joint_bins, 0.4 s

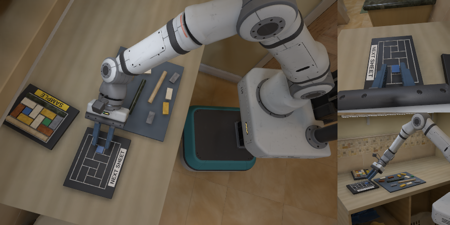R joints -2 46 93 72 51 53, 687 190 63, 20 75 -63, 97 -25 0, 28. Torso joints 499. Camera 592 313 733, -16 -32 -94, -99 1 16

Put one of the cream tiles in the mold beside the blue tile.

159 113 143 100 156 115 132 128
